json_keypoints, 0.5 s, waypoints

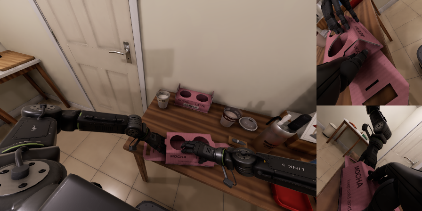R 386 -23 55, 8 38 -92, 10 92 39, 81, tips 13 -10 103, 18 80 106, 3 90 105, -11 90 102, -23 87 86. L 373 160 3, -4 12 -99, -37 92 12, 24, tips 47 -87 62, 22 -120 81, 4 -129 86, -15 -122 82, -33 -101 75. Base. Head 22 45. Camera 126 30 599, 65 27 -71, 38 -93 0
{"right": {"points": [376.1, -68.9, 165.6, 380.8, -68.9, 35.6, 391.0, 23.2, 74.8], "thumb": [12.9, -10.4, 103.3], "index": [18.3, 80.4, 105.9], "middle": [3.3, 90.1, 105.1], "ring": [-10.7, 89.9, 102.4], "little": [-23.5, 87.0, 86.3]}, "left": {"points": [377.3, 145.6, 121.6, 364.5, 180.1, 5.2, 380.8, 139.0, -0.2], "thumb": [46.8, -87.4, 62.2], "index": [22.4, -120.2, 81.5], "middle": [4.3, -128.7, 85.6], "ring": [-15.1, -122.0, 81.6], "little": [-33.3, -100.9, 74.6]}, "base": [0.0, 0.0, 0.000], "head": [0.388, 0.792]}

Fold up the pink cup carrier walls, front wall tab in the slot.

{"right": {"points": [377.1, -34.6, 163.1, 375.3, -52.5, 34.3, 407.3, 39.3, 60.3], "thumb": [12.7, -10.5, 103.3], "index": [16.8, 78.7, 106.9], "little": [-23.8, 87.9, 85.4]}, "left": {"points": [378.9, 144.2, 112.8, 365.6, 177.3, -2.7, 376.1, 150.4, -7.9], "thumb": [46.4, -87.8, 62.7], "index": [22.1, -119.4, 81.7], "middle": [6.1, -103.6, 104.6], "ring": [-15.1, -121.9, 81.7], "little": [-33.8, -102.8, 71.7]}}
